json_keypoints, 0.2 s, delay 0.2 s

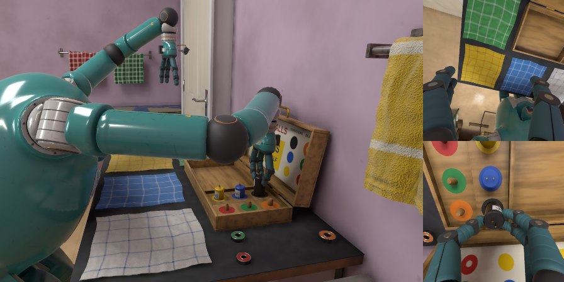R 588 -234 86, -1 3 -100, 21 98 2, 26, tips 0 -23 145, 12 22 147, -12 19 146. L 468 241 347, 0 0 -100, 0 -100 0, 126, tips 0 75 145, 12 -74 147, -12 -74 147. Base. Camera 80 -899 413, 44 86 -25, 89 -45 2
{"right": {"points": [588.4, -237.1, 205.9, 582.8, -256.4, 85.4, 592.2, -211.4, 86.5], "thumb": [0.0, -22.6, 145.3], "index": [11.5, 22.2, 146.9], "middle": [-11.5, 18.8, 146.2]}, "left": {"points": [467.7, 240.9, 467.0, 467.6, 167.8, 347.0, 467.7, 313.9, 346.9], "thumb": [0.0, 75.1, 145.4], "index": [11.5, -74.1, 146.5], "middle": [-11.5, -74.1, 146.5]}, "base": [0.0, 0.0, 0.000]}

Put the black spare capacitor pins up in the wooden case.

{"right": {"points": [588.7, -237.6, 193.8, 584.7, -249.5, 73.4, 591.0, -219.2, 74.2], "thumb": [0.0, -8.8, 140.4], "index": [11.5, 10.2, 143.0], "middle": [-11.5, 9.9, 143.2]}, "base": [0.1, -0.1, 0.001]}
